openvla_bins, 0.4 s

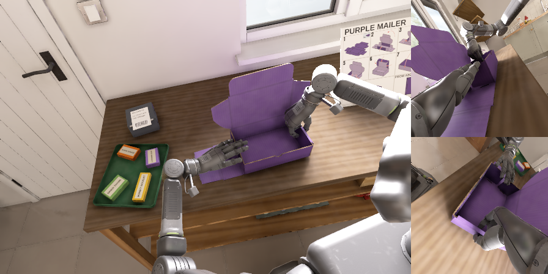R 346 -14 902, 40 55 73, -89 41 18, 1, tips 16 37 124, 16 61 125, 7 45 63, -10 43 56, -22 42 51. L 94 113 907, 68 35 65, -61 76 24, 29, tips 56 -104 74, 27 -144 97, 4 -153 102, -16 -143 100, -40 -122 85. Base. Camera 770, -14 -64 -75

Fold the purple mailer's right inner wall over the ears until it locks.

128 128 128 128 128 128 0 130 138 124 129 118 124 128 128 128 128 128 128 128 128 128 128 127 127 128 128 128 77 128 128 128 128 128 128 128 128 128 127 127 126 128 128 128 128 128 128
